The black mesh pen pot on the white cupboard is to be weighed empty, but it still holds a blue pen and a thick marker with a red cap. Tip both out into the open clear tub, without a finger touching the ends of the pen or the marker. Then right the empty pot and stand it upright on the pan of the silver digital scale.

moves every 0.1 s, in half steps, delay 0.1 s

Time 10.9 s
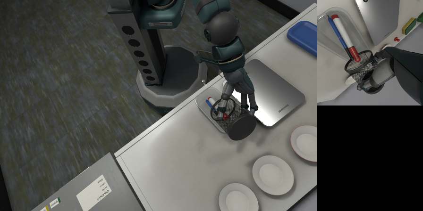C565 R526636293472542414581559503072t515502626i521590627m505590626e490557410

R514490483488498495500
R511492491493498496500
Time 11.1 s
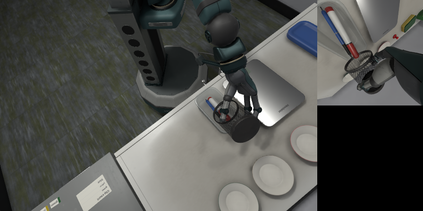C565 R528635291473538412582557500072t515502626i521590627m505590626e491557409

R507496495
R501500498498500499500
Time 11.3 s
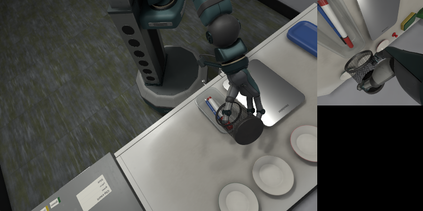C565 R529634290474536410583556498072t515502626i521590627m505590626e491557409

R500500500
hold
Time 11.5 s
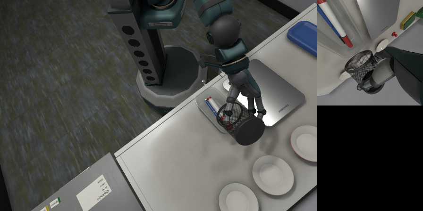C565 R529634289474536410583556498072t515502626i521590627m505590626e491558409

hold
R503498503502504494500
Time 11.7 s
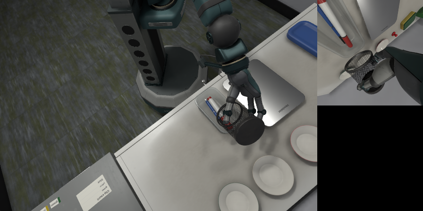C565 R529634289474535410583555498072t515502626i521590627m505590626e491558409

R506496505503510487500
R511492512506518474500
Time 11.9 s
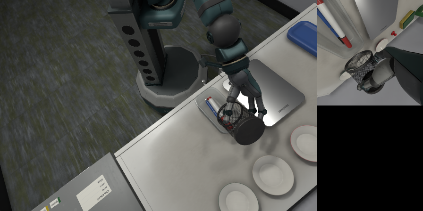C565 R529634290473537411585553496072t515502626i521590627m505590626e491557409

R516490516510526464500
R519488518512530455500
